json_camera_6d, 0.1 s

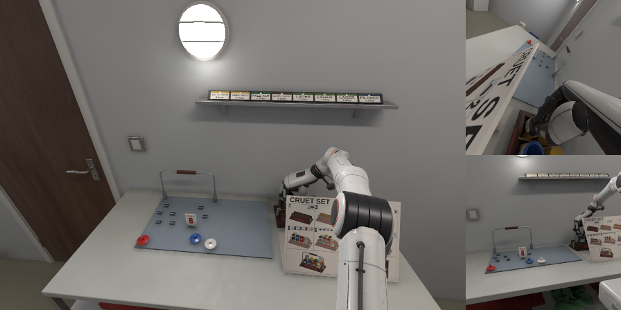R 280 232 942, 3 86 50, -95 -13 27, 2, tips 21 53 176, 33 73 177, 9 80 177, -15 61 79, -31 60 72. Base. Camera 785, 0 -87 -49
{"arm": {"position": [0.280, 0.232, 0.942], "rotation": [-0.303, 0.487, -0.819, -0.953, -0.132, 0.274], "gripper": 0.002, "thumb": [0.021, 0.053, 0.176], "index": [0.033, 0.073, 0.177], "middle": [0.009, 0.080, 0.177], "ring": [-0.015, 0.061, 0.079], "little": [-0.031, 0.060, 0.072]}, "base": [0.000, 0.000, 0.000]}

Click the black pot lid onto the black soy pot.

{"arm": {"position": [0.282, 0.246, 0.948], "rotation": [-0.303, 0.483, -0.822, -0.952, -0.123, 0.279], "gripper": 0.000, "thumb": [0.023, 0.067, 0.172], "index": [0.032, 0.070, 0.176], "middle": [0.009, 0.074, 0.175], "ring": [-0.015, 0.062, 0.079], "little": [-0.031, 0.060, 0.072]}, "base": [0.000, 0.000, 0.000]}
